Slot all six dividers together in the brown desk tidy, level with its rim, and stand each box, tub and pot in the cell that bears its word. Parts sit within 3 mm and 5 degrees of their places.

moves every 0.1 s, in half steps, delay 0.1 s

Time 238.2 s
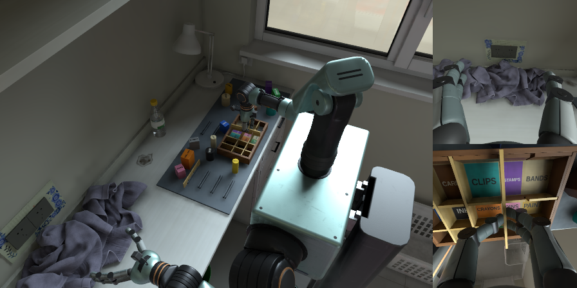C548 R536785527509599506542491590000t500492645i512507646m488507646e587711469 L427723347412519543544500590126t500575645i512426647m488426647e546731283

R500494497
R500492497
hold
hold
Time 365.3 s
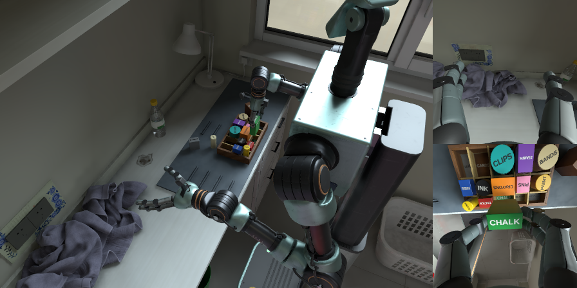C548 R543759516500600502544498590049t500467645i512533646m488533646e618716497 L452713397412519543544500590126t500575645i512426647m488426647e571721334

R506546498
R503552497
R502544499
R502534499
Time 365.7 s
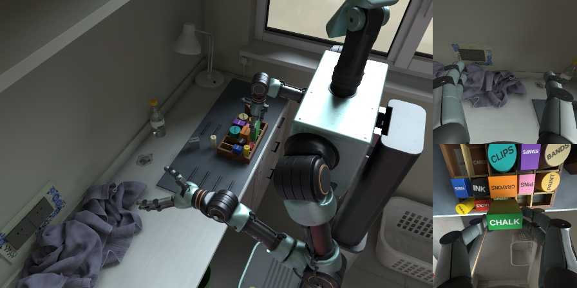C548 R543768516500600501544499590049t500467645i512533646m488533646e619718493 L452713397412519543544500590126t500575645i512426647m488426647e571721334

R500534497
R502540499
R502536499
R502530499
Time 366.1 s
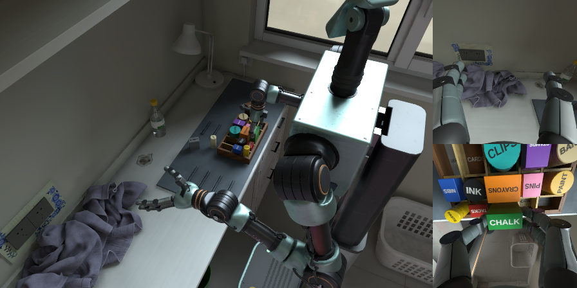C548 R543776516500600501544499590049t500467645i512533646m488533646e618720488 L452713397412519543544500590126t500575645i512426647m488426647e571721334

R502514499
R502504499
hold
hold
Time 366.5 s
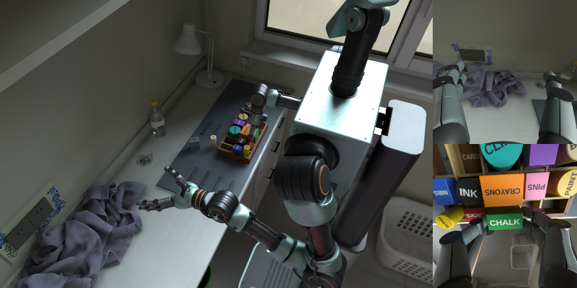C548 R544780516500600501543499590049t500467645i512533646m488533646e618721487 L452713397412519543544500590126t500575645i512426647m488426647e571721334

R500500500t500508499i500493499m500493499
Rt500503500i500498500m500498500
R500498500t500499500i500501500m500501500
Rt500498500i500502500m500502500
R502496499t500497500i500503500m500503500
R502490499t500497500i500504500m500504500
R502468499t500497500i500503500m500503500
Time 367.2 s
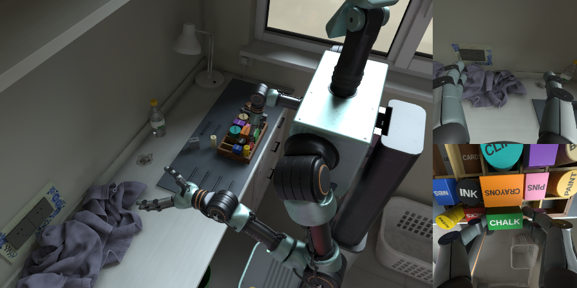C548 R543780516500600501544499590055t500464645i512535647m488535647e618721487 L452713397412519543544500590126t500575645i512426647m488426647e571721334

R502446506500502500500
R505446537500512500500
R509462570498526501500
R515482592498534501500
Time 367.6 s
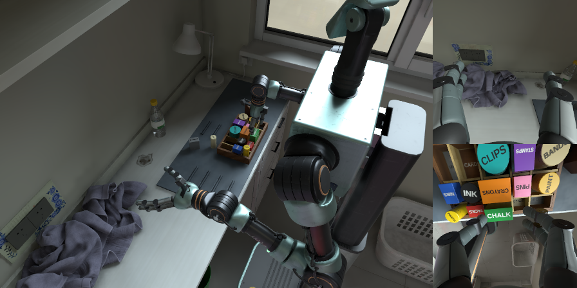C548 R544770521500600501549499587059t500461645i512537647m488538647e619718494 L452713397412519543544500590126t500575645i512426647m488426647e571721334

R515494602500536500500
R515502605500538500500
R514504603500538500500
R514506603500538500500
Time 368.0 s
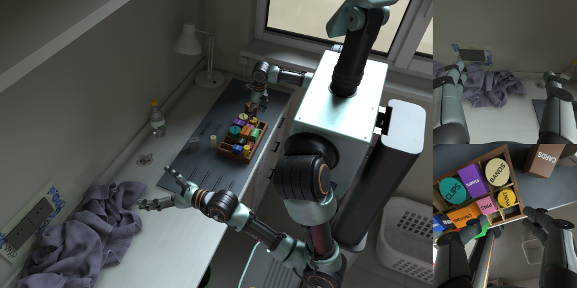C548 R547770542500600500571500571059t500461645i512537647m488538647e620707510 L452713397412519543544500590126t500575645i512426647m488426647e571721333

R514506601501538502500
R516508604503538500500
R516508604502538499500
R515508602500538500500
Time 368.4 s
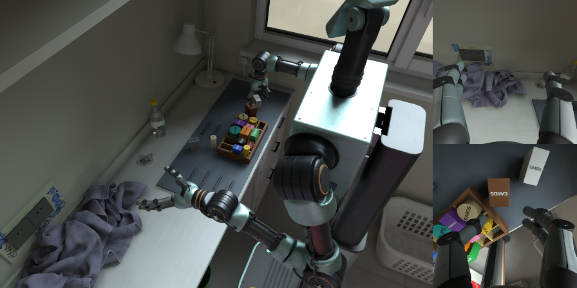C548 R550772565500600500587500549059t500461645i512537647m488538647e615703517 L452713397412519543544500590126t500575645i512426647m488426647e571721333

R514510598501536502500
R512522576503526500500
R506532545502514499500
R503524519
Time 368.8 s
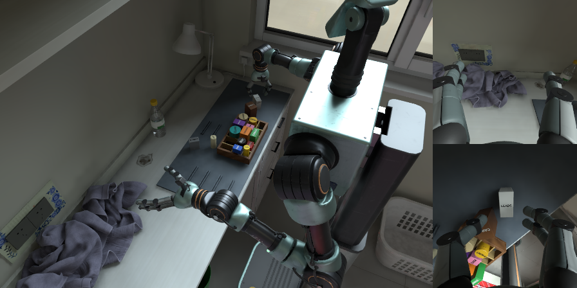C548 R553776583500600499596501528059t500461645i512537647m488538647e602700522 L452713397412519543544500590126t500575645i512426647m488426647e571721334

R501508504
hold
hold
R502514496t500504500i500496500m500496500
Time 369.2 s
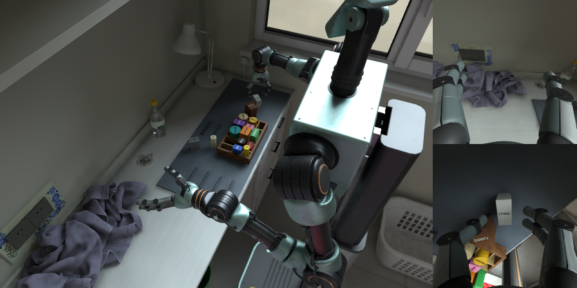C548 R553778585500600499596500527059t500461645i512537647m488538647e597700522 L452713397412519543544500590126t500575645i512426647m488426647e571721333

R499530496503500500500t500505500i500495500m500495500
R497536497t500505500i500495500m500495500
R500530497t500505500i500495500m500495500
R502518496t500505500i500495500m500495500
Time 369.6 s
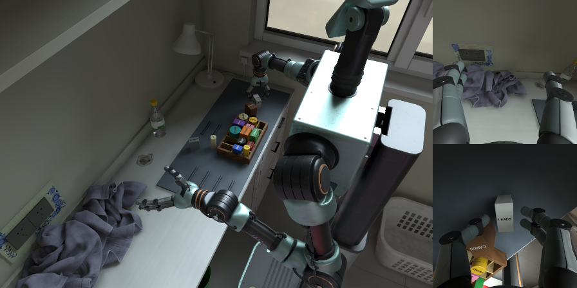C548 R553785585500600500596500527050t500466645i512533647m488533647e595701521 L452713397412519543544500590126t500575645i512426647m488426647e571721333

Rt500505500i500495500m500495500
Rt500505500i500495500m500495500
Rt500505500i500495500m500495500
R502496499t500505500i500495500m500495500
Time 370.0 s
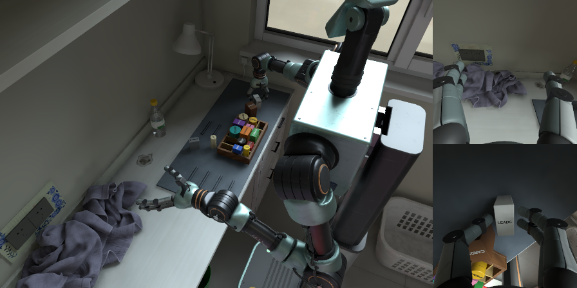C548 R553786585500600501596500527039t500472645i512527647m488528647e593702521 L452713397412519543544500590126t500575645i512426647m488426647e571721333

Rt500505500i500495500m500495500
Rt500505500i500495500m500495500
Rt500505500i500495500m500495500
Rt500505500i500495500m500495500
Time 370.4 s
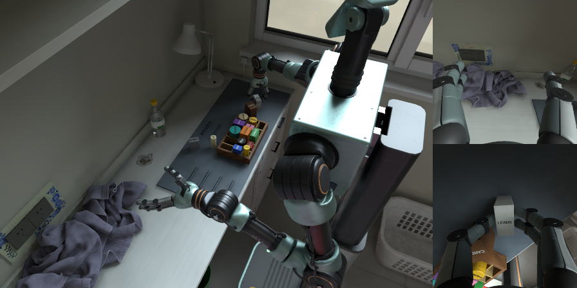C548 R553786585500600501596500527026t500478646i512521647m488522647e593702521 L452713397412519543544500590126t500575645i512426647m488426647e571721333

R500494497t500501500i500499500m500499500
R502478499t500504499i500497499m500497499
R502456499t500509497i500494498m500494498
R502432499t500512495i500492497m500492497
R499418493500498500500t500511496
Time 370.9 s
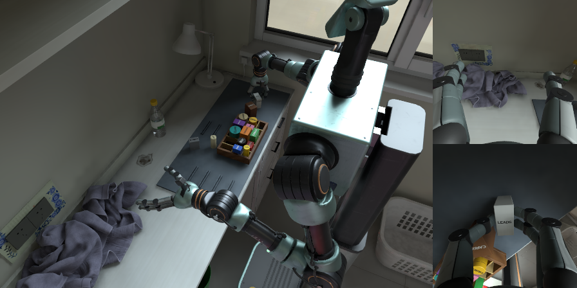C548 R553782585500600501596500527025t500479646i512520647m488521647e596701521 L452713397412519543544500590126t500575645i512426647m488426647e571721333

R492418478500492500500t500511496i500491497m500491497
R480432457499484498500
R465456430499476498500
R454480411500472500500
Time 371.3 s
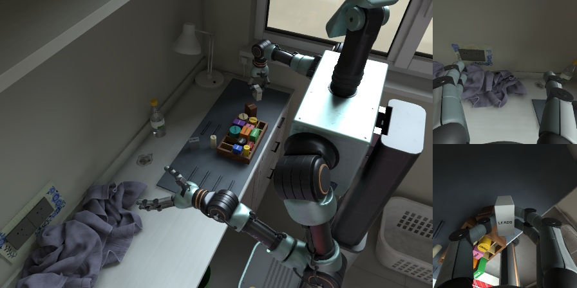C548 R551767581500600501595499533023t500480645i512520646m488520646e605699523 L452713397412519543544500590126t500575645i512426647m488426647e571721333

R452492402500472500500
R452490402500472500500
R453490404497472500500
R452492402497472500500
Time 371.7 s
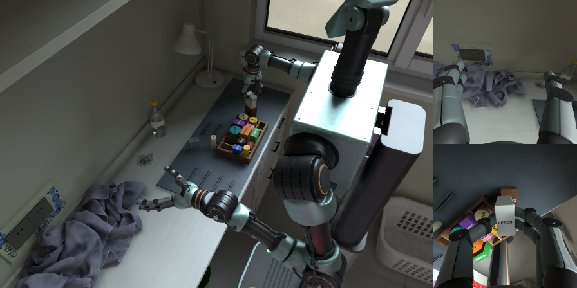C548 R541764561500600502586499551023t500480645i512520646m488520646e607705517 L452713397412519543544500590126t500575645i512426647m488426647e571721334

R452492402500472500500
R450492403500474500500
R450494403500474500500
R450496403500472500500
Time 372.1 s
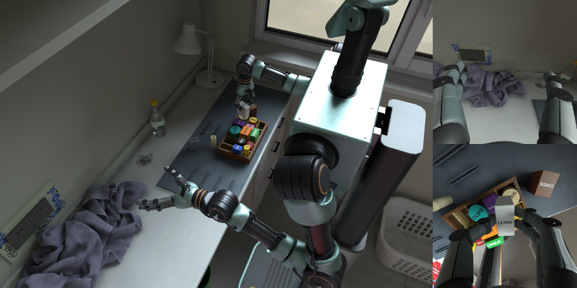C548 R530763541500600501574499567023t500480645i512520646m488520646e601714506 L452713397412519543544500590126t500575645i512426647m488426647e571721334

R453498404499472498500
R453500404499472498500
R452506405500472500500
R454516408500472500500
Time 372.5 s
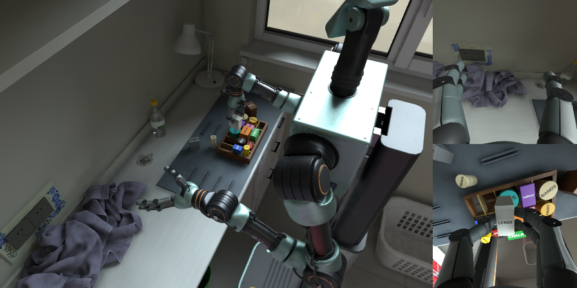C548 R520763521501600501559499581023t500480645i512520646m488520646e590723489 L452713397412519543543500590126t500575645i512426647m488426647e571721334

R463526424500478500500
R475532448500484500500
R488522471
hold
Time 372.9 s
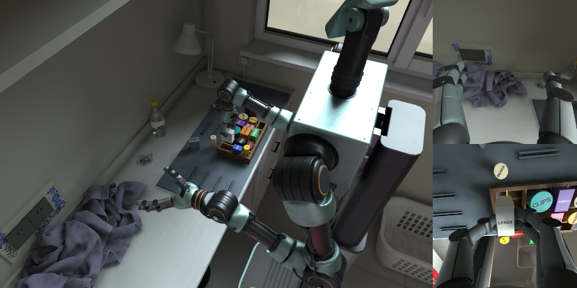C548 R511768505501600501544498590023t500480645i512520646m488520646e581725471 L452714396412519543544500590126t500575645i512426647m488426647e571721334

hold
hold
hold
hold
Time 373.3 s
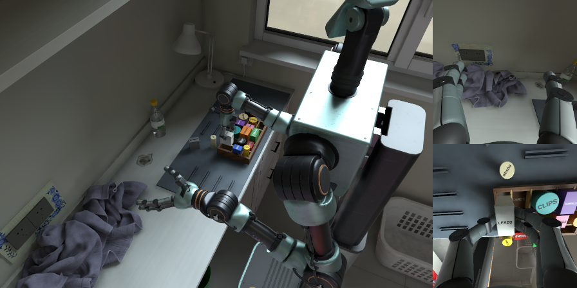C548 R511769504501600501543499590023t500480645i512520646m488520646e581725470 L452713397412519543544500590126t500575645i512426647m488426647e571721334

hold
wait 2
R501500502
hold
hold
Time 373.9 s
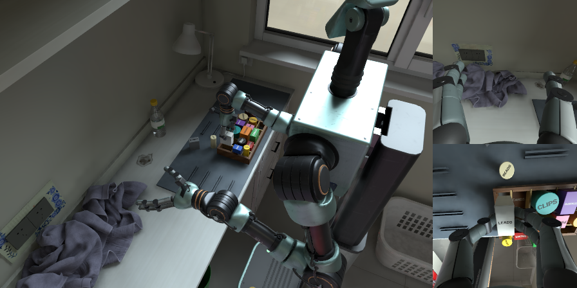C548 R511769504501600501544499590023t500480645i512520646m488520646e581725470 L452713397412519543544500590126t500575645i512426647m488426647e571721333

hold
R504516499501500502500
R506532498
R506538498
R502532499
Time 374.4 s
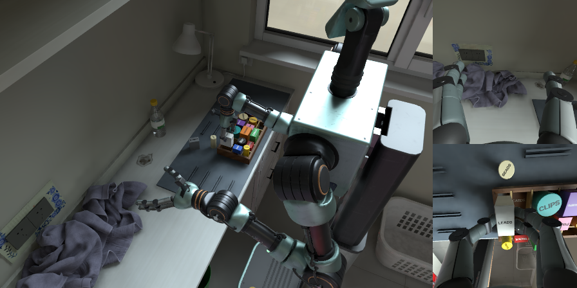C548 R511773504500600502544498590023t500480645i512520646m488520646e582726469 L452713397412519543544500590126t500575645i512426647m488426647e571721333

R502536499
R502542499
R502540499
R503528500
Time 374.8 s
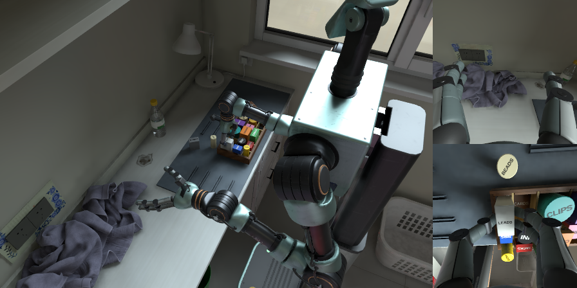C548 R511781504500600502544498590023t500480645i512520646m488520646e582726469 L452713397412519543544500590126t500575645i512426647m488426647e571721333

R503514500
hold
hold
hold
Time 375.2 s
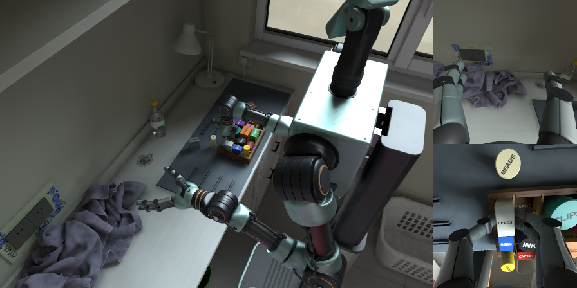C548 R511785504500600502544498590023t500480645i512520646m488520646e583726469 L452713397412519543544500590126t500575645i512426647m488426647e571721333

Rt500508497i500493498m500493498
R502500499t500503499i500498499m500498499
Rt500499500i500501500m500501500
R502498499t500498500i500502500m500502500
R503496500t500497500i500503500m500503500
R503490500t500496500i500504500m500504500
R500466500t500488500i500512500m500512500
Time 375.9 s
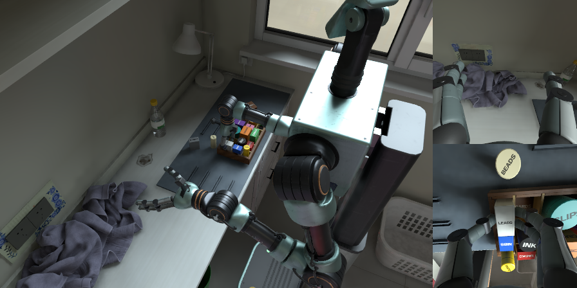C548 R511784504500600502544498590028t500478645i512522646m488523646e583726469 L452714397412519543544500590126t500575645i512426647m488426647e571721334

R493442501501506502500t500480500i500519500m500519500
R457444508500528500500t500482500
R420466517499554498500
R394482523500570500500
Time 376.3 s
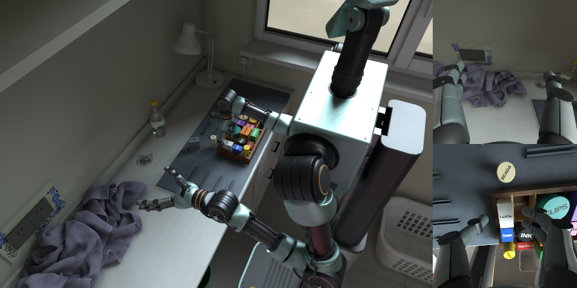C548 R508776505500600502551498586061t500461645i512538647m488538647e579725470 L452713397412519543544500590126t500575645i512426647m488426647e571721334

R390494524498572501500i500502500
R396498522498570501500
R403500521500568503500
R422514516500556503500
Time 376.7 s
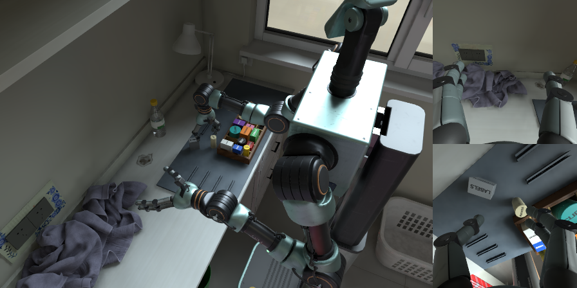C548 R485774510501600500586499551069t500456645i512542646m488542646e557715477 L452714397412519543544500590126t500575645i512426647m488426647e571721334

R451530510501540502500
R478530505501524502500
hold
hold
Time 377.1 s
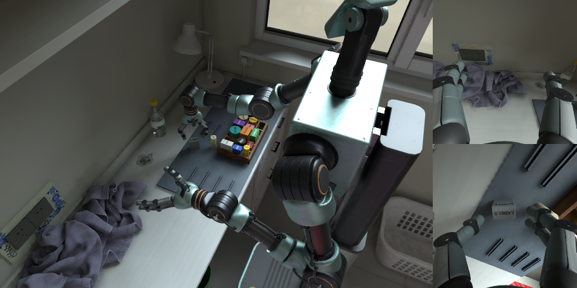C548 R473779513501600501598499521069t500456645i512542646m488542646e544704482 L452714397412519543544500590126t500575645i512426647m488426647e571721333

hold
hold
R503516497t500502500i500498500m500498500
R505532496t500505500i500495500m500495500
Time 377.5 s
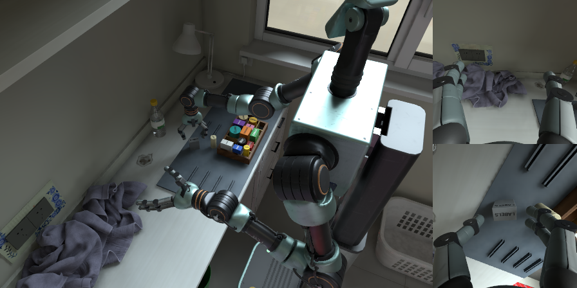C548 R473779513500600501598500521069t500456645i512542646m488542646e545704482 L452713397412519543544500590126t500575645i512426647m488426647e571721333

R503538497t500505500
R502532499t500505500i500495500m500495500
R502516499498500501500t500505500i500495500m500495500
Rt500505500i500495500m500495500
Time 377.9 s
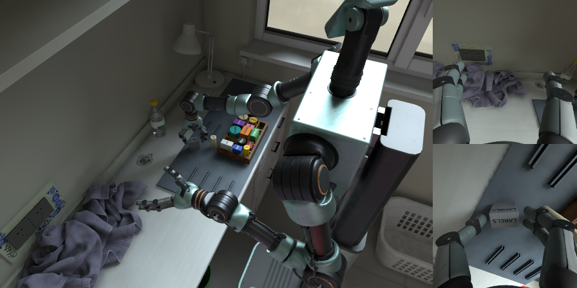C548 R473787513500600501598500521060t500461645i512538647m488538646e542702483 L452713397412519543544500590126t500575645i512426647m488426647e571721333

R503498500t500505500i500495500m500495500
Rt500505500i500495500m500495500
Rt500505500i500495500m500495500
R502494499t500505500i500495500m500495500
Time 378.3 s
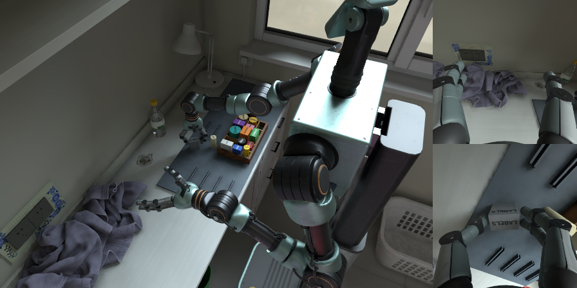C548 R473787513500600500598500521049t500467645i512533647m488532646e542701484 L452713397412519543544500590126t500575645i512426647m488426647e571721333

R502478499t500505500i500495500m500495500
R504458499500498500500t500501500i500499500m500499500
R518438503500492500500t500505499i500497499m500497499
R533428509500484500500t500509498i500494499m500494499
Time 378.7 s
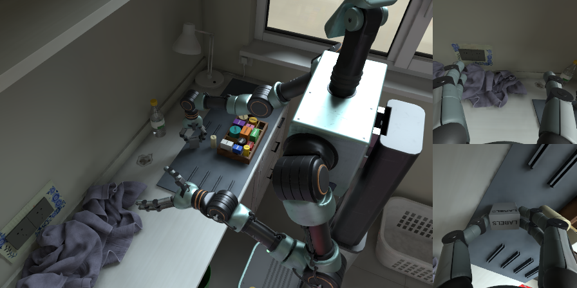C548 R473783513500600500598500521043t500469646i512529647m488529647e544704482 L452714397412519543544500590126t500575645i512426647m488426647e571721333

R555426516500478500500t500512497i500492498m500492498
R572436523500474500500t500511497i500492498
R588452528500470497500t500511497i500491498m500491498
R595472530500470497500
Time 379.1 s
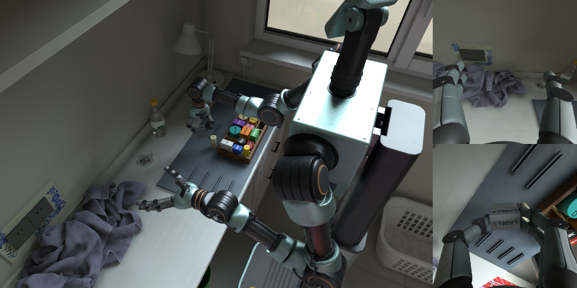C548 R483769516499600500594501535041t500471645i512529646m488529646e556713481 L452713397412519543544500590126t500575645i512426647m488426647e571721333

R598484533499470498500
R602488535500470500500i500491498
R604490533500470500500
R602490532499468498500
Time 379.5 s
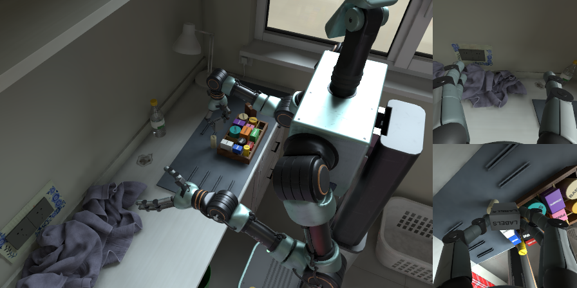C548 R503765522500600500584500555041t500471645i512529646m488529646e573720487 L452713397412519543544500590126t500575645i512426647m488426647e571721333

R599490532499470498500
R601494533502470499500
R602498532502470499500
R602500532500470500500
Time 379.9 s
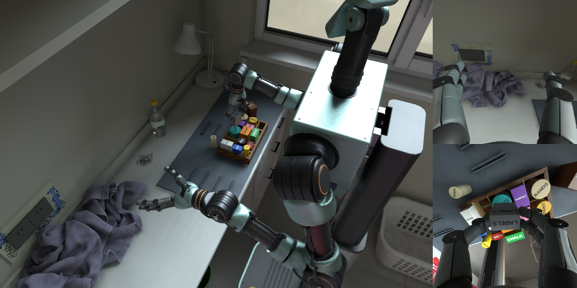C548 R525763529500600501569499572041t500471645i512529646m488529646e596719497 L452713397412519543544500590126t500575645i512426647m488426647e571721333

R599506532500470500500
R595516530499472498500
R583524524499474498500
R564528520500480500500
